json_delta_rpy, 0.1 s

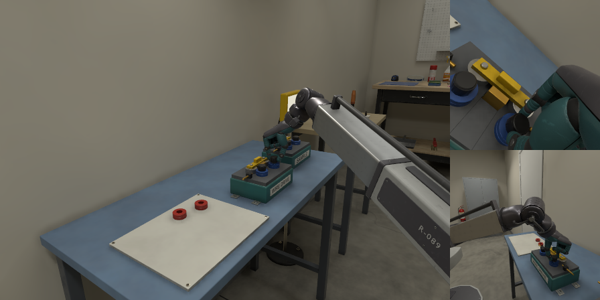R 811 -157 906, 0 0 -100, 91 42 0, 5, tips 17 27 122, 16 63 122, 7 32 70, -8 29 64, -17 31 57. Base. Camera 53 509 1255, 81 -50 -31, -53 -85 -2

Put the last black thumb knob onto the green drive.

{"arm": {"position": {"x": 0.0, "y": -0.6, "z": 0.0}, "rotation": {"roll": 0.1, "pitch": 0.1, "yaw": -11.2}, "grip": 0.00}}
